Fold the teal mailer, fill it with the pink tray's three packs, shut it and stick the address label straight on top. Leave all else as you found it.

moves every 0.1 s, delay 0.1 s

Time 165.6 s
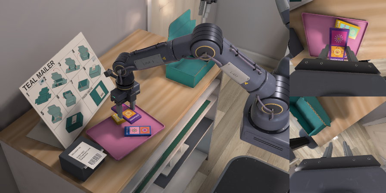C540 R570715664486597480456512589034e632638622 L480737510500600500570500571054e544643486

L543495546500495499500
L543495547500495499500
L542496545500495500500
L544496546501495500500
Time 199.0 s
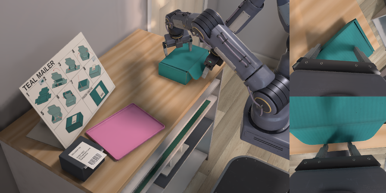C540 R570754594478596516556499583064e615628566 L537741620515594531596479517110e553655535

R487471508504500508500 L502488501516492483500
R483467511504500507500 L500488502513490483500
R479467513504500507500 L499489503510489483500
R477477515503500505500 L499493502506492487500
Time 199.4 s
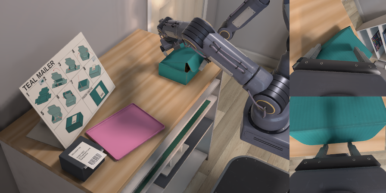C540 R565743598469593521555500583064e621625563 L536737621529581552587455520110e543658524

R478488515502500504500 L501496501503495492500
R485495510
hold
hold
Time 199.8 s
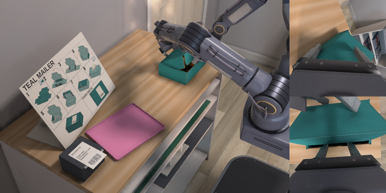C540 R558739603465591523555500583064e621624563 L535736622533575557581447523110e540660520

hold
R496507502 L503500499499501502500
R492516505 L504502498498504505500
R490522506 L505504497496507509500
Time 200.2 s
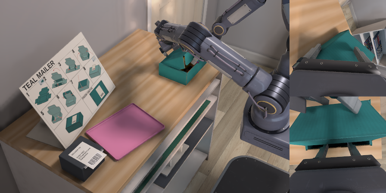C540 R557740603465591523556500583064e620625564 L536736622532577556583449523110e540660521

R491522506 L505505497494508511500
R497508503501500501500 L505504497494506509500
R504492498 L504503498496504506500
R510476493501500502500 L503502498497502504500
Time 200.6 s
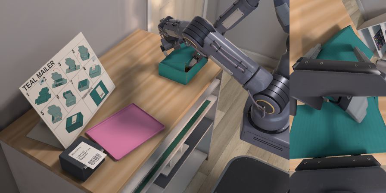C540 R554747605464590524556500583064e613630567 L537738621526584547591462518110e544657525

R514468490500500501500 L502504497495502505500
R520468486498500497500 L503509497490504509500
R521477486497500494500 L503510498487505512500
R504486498497500494500 L502510499488504511500
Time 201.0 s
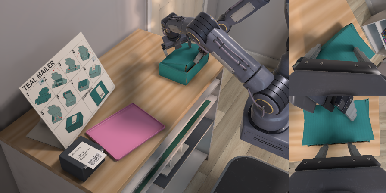C540 R561735600466591522556501583064e624623562 L537739620520590538594471517110e548655528

R486494510497500495500 L499507500491502509500
R482506513497500495500 L497499501494501505500
R488517508497500496500 L495489501
R496521503 L492478499
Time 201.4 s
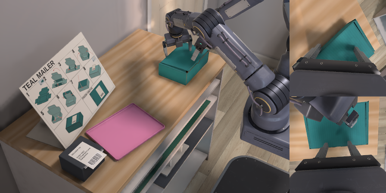C540 R556735603473595518556500583064e622624565 L537741621513596527597482517110e554655536

R500520500 L490473496
R501513499500500500500 L493481497
hold
L500499500
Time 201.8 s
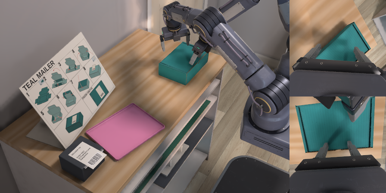C540 R555741604474595517556500583064e617627567 L534732620512596527597483517110e554653534

hold
R502503499 L498499495501500502460
R502490499 L486497475504498507460
R502478501500498499464e512493496 L473494452507496513460
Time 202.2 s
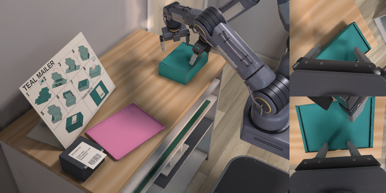C540 R556741604474595517556500583064e617627567 L533733618510595528597484517110e554652534

R501477510501488498500e512492512 L467492438509495516500
R503488521502477495500 L467493436509495516460
R504496529502471494500 L466495438508495516460
R503497529502470494500 L466495439508495516460
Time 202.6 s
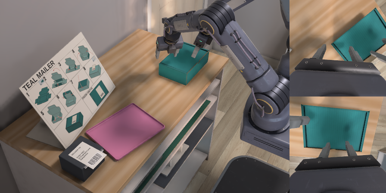C540 R556734610476596513536496593043e621624573 L519730593487591540597504523068e555637512

R503496529502469494500 L465494437508495517469
R504496528502469493500 L466494438509496517500
R504496529502469493500 L466494438509496517500
R503497529502469493500 L465494437509495517500
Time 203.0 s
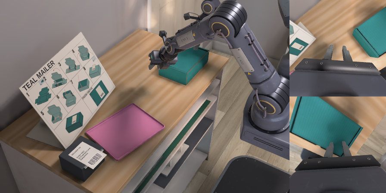C540 R557733622481598506491492599028e623625589 L504728567463579549592524531030e560628495

R503497529502470494500 L465493438509495517500
R504497528502470494500 L465493438509495517500
R504497528502470494500e495512520 L466494437509495517500
R503497528502470494500e493512517 L468495437509495517500e492509476
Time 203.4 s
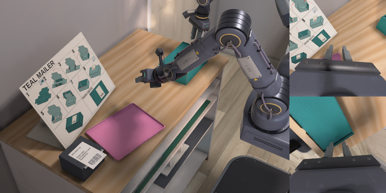C540 R558732634489599502449492586028e623630601 L489725541442561554581541542030e561628479

R503497528502469494500 L470497434509494517500
R504497527502471494500 L475499433507496517500
R503498517501482496500 L480501433497501518500
L483502432486506518500
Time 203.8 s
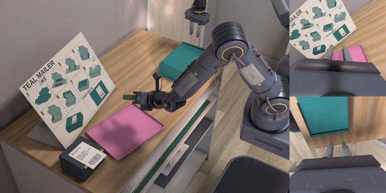C540 R559731646497600501418497558028e621635608 L478725513427539556567554551030e557632469

R501499500501499500500 L487504429478509518500
L492507430475510517500
L495510430475510517500
L497510431475510517500
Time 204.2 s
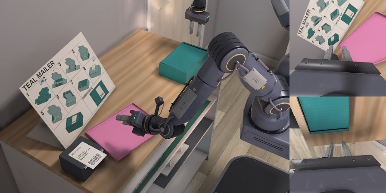C540 R559730646497600502417497555028e620635609 L473727484424537554555581520030e555636462

L497511429475510518500
L493511431476510517500
L480514438484506511500
L468515451493503505500
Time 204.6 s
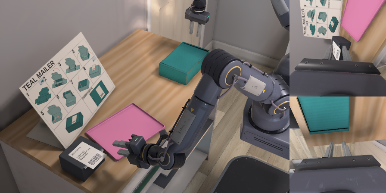C540 R559730646497600502417497555028e620635609 L470733454423538552534593483030e551645454

L476510472
hold
L500497500
hold
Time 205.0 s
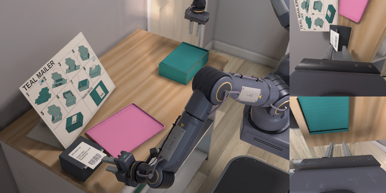C540 R559731646497600502417497556028e620635609 L462737444423538552532593479030e545656449

hold
hold
hold
R501499501 L501498502
hold
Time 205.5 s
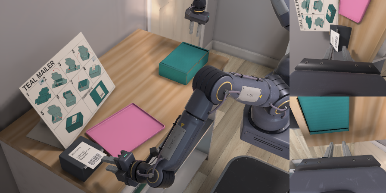C540 R559731646497600502417497556028e620635609 L462736444423538552532593480030e545656450

hold
hold
L493500505
L486501510
